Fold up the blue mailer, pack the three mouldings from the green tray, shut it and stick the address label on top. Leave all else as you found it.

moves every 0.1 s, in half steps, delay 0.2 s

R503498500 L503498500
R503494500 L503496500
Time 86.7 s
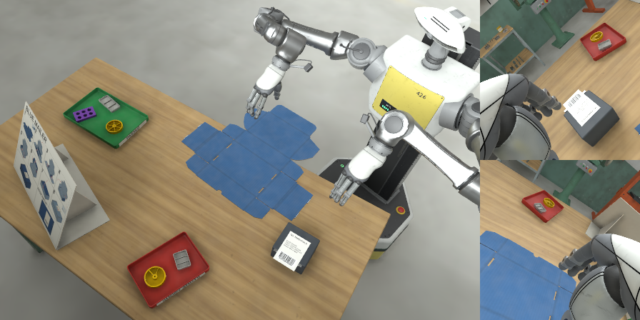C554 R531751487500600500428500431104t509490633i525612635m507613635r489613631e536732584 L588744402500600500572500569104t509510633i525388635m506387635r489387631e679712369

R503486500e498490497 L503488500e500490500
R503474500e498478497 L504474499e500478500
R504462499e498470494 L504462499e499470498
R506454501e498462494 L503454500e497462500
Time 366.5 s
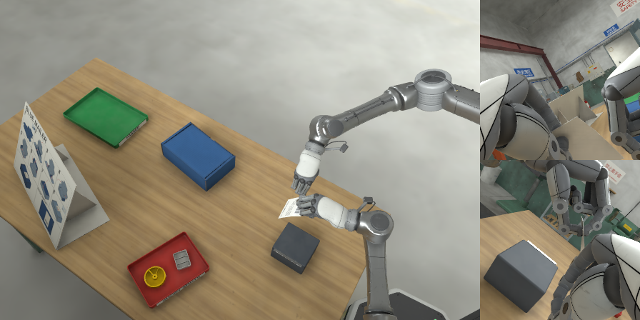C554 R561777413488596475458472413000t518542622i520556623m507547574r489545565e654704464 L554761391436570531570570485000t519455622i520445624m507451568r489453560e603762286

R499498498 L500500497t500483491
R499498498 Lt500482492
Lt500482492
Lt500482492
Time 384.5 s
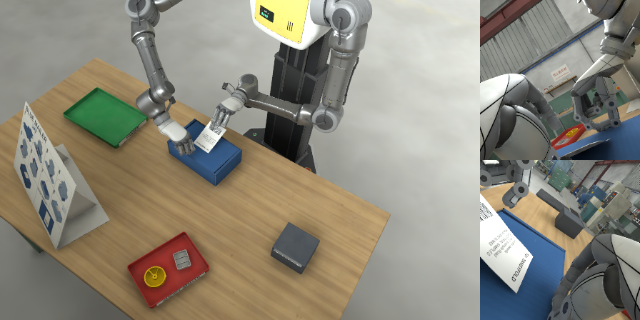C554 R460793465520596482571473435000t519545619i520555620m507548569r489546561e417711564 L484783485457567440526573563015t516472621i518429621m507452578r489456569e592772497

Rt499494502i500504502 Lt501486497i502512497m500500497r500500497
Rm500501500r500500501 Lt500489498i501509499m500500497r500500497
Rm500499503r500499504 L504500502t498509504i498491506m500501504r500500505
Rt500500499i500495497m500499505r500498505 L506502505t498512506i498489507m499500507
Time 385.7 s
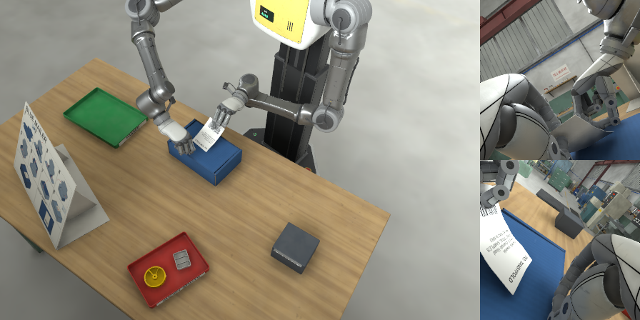C554 R460793465520596482571473435000t519545619i524556620m507548568r489546560e417711564 L485783486457567440526573563000t519455620i522444621m507453574r489456566e593772498

Ri498503501m500499503r500499503 Lt501485494i500514492m500500497r500499497
Rt501506497i501489494m500499506r500498505 Lt501485493m500500497r500499497
Rt504517491i504479486m500499504r500498503 Lt502484493i503515491m500499497
Rt505522488i504477483m500500501r500500501 Lt502484493r500499498
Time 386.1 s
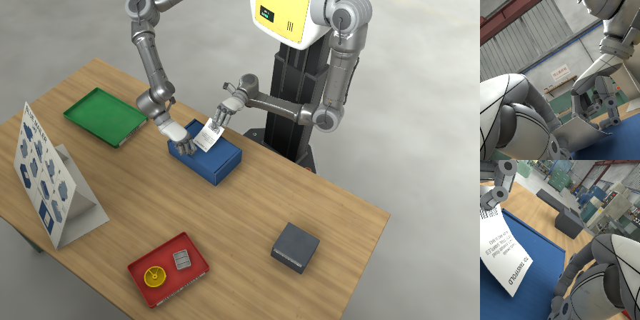C554 R460793465520596482571473435000t519544620i522558622m507548569r489546562e417711564 L485783486457567440526573563000t519455621i521444622m507453570r489455562e593772498

Rt504517491i503483487m500500497r500501497 Lt502484493m500499498
Rt502511495i504488493 L500500500t502484492r500498499
Rt501505497i503494496m500500497 Lt502484492
Rt500499500i502499500m500501497r500501497 Lt502484492
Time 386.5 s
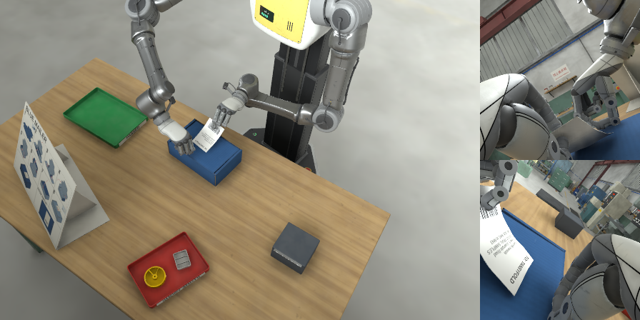C554 R460793465520596482571473435000t519545619i520555620m507548569r489546561e417711564 L484783486457567440526573563000t519456621i520444622m507452568r489454560e593772498

Rt499493503i501505503 Lt502484492
Rm500501500r500501500 Lt502484492
Rt499495502i499502501m500499504r500499504 Lt502484493
Rt501507496i501489493m500499505r500498505 Lt502484493
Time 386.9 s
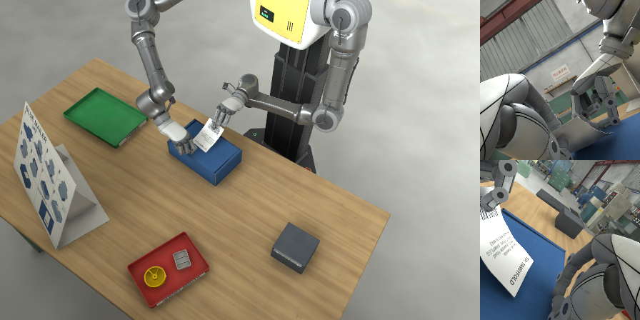C554 R460793465520596482571473435000t519544620i522559622m507549566r489547558e417711564 L484783486457567440526573563000t519456621i520444622m507452567r489453560e593772498

Rt504518491i504478485 Lt502484493
Rt505521489i504478484m499500500r500500501 Lt501484492
Rt504519491i502482487m500501498r500501498 Lt501484492
Rt503513494i504487491m500500497r500501497 Lt501484492
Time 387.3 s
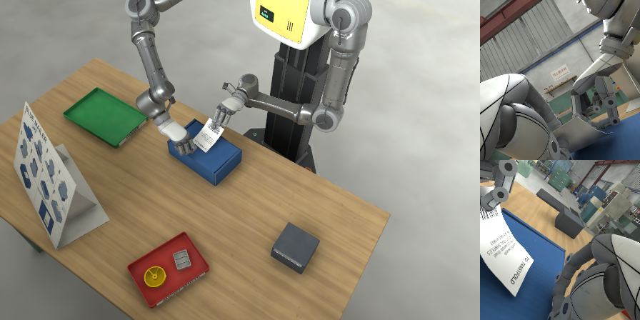C554 R460793465520596482571473435000t519545619i521555620m507548571r489545563e417711564 L484783486457567440526573563000t519456621i520444622m507452567r489453560e593772498

Rt501507497i503493495m500501497 Lt501484493
Rt500501500i502498499m500501497r500501497 Lt501484493
Rt499495502i500504502m500501497 Lt501484493
Rt499493503i496506503m500500499r500501499 Lt501484492
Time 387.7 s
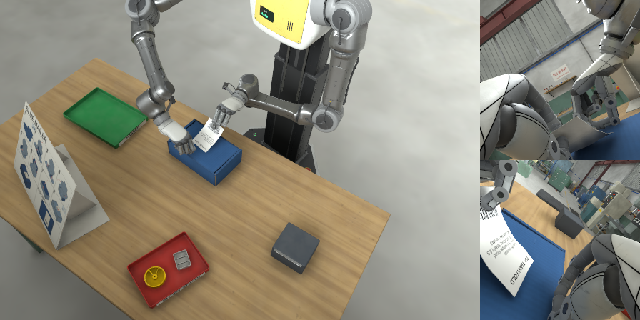C554 R460793465520596482571473435000t519545618i525555620m507549567r489546560e417711564 L484783486457567440526573563000t519456621i520444622m507452567r489453560e593772498

Rt499494502i498503501m500499503r500499503 Lt501484492
Rt501505497i501491494m500498506r500498505 Lt501484492
Rt504517491i504479486m500499505 Lt501484493
Rt504520489i504478484m500500501r500500501 Lt501484493
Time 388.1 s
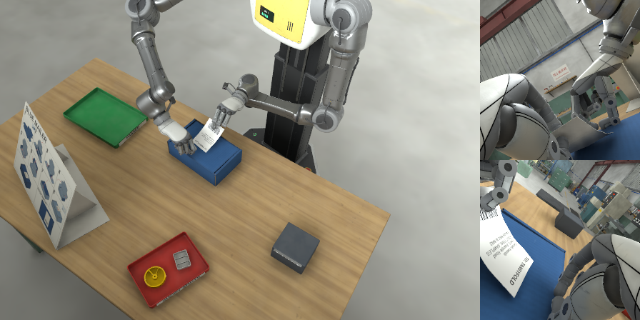C554 R460793465520596482571473435000t519544619i522558621m507548569r489546561e417711564 L484783486457567440526573563000t519456621i520444622m507452567r489453560e593772498

Rt503517492i503483488m500501497r500501498 Lt501484492
Rt502511495i504489493 Lt501484492
Rt501506498i503494497m500501497r500501497 Lt501484492
Rt500500501i502499500m500501497 Lt501484493
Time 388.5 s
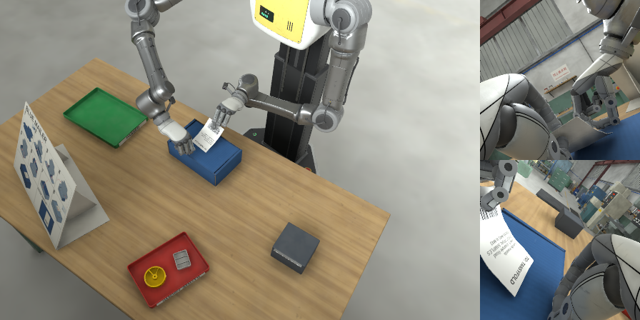C554 R460793465520596482571473435000t519545618i520555619m507549568r489546561e417711564 L484783486457567440526573563000t519456621i520444622m507452567r489453560e593772498

Rt499495503i501504503r500501498 Lt501484493
Rt499493503i498505503m500499500 Lt501484492
Rm500499504r500499502 Lt501484492
Rt501503498i501493496m500498506r500498505 Lt501484492
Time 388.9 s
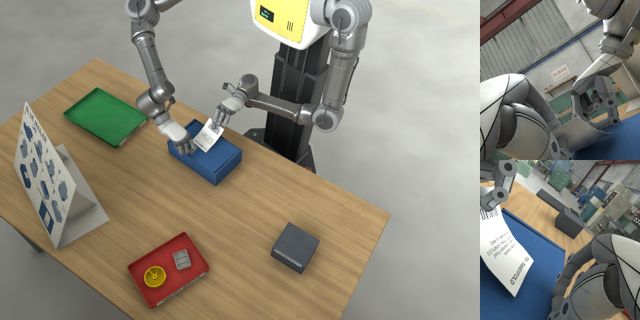C554 R460793465520596482571473435000t519544620i522559622m507549566r489547559e417711564 L484783486457567440526573563000t519456621i520444622m507452567r489453560e593772498

Rt503515493i503481488 Lt501484492
R500492503t505523488i504475482m500500501r500500501 L498486497t501484492
R501480502t504519491i504481487m500501498r500501498 L493472490t501484492
R499472508t503514494i504486491m500500497 L492466486t501484492
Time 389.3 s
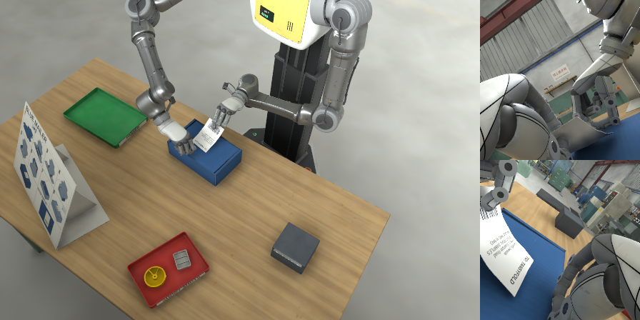C554 R460793465520596482571473435000t519545619i520555620m507547571r489545563e417711565 L484782486457567440526573563000t519456621i520444622m507452567r489453560e592772498

R495470519500498500500t502508497i503492495m500500497r500501497 L492464486t501484492
R488474534500496500500t498488503i500511504m500499506r500498505 L489464486t501484492
R482480546500496500500t498491503i498508504m500499512r500497511e483486538 L485462484t501484492
R479484551500494500500e484488542 L477466477500498500500t501484492e468494484
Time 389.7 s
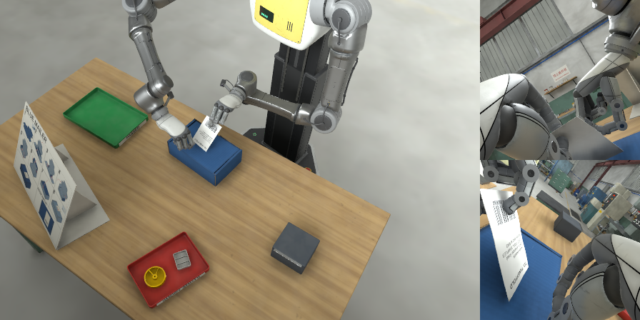C554 R458787469520596482572473436000t519544619i527554620m507548569r489546561e414707569 L481775483457567440526573563000t519456621i520444622m507452567r489453560e590771496

R479484551500494500500t499496501i496503501e487492542 L471474472502494499500t501484492e459494489
R480486550502494499500t500499501i499500500e490494543 L465480467505492496500t501484492e452494496
R481486547502494499500t500500501i500498500e490494540 L463484468506492495500t501484492e449494499
R489490531t500497500e495496524 L475490481503494498500t501484492
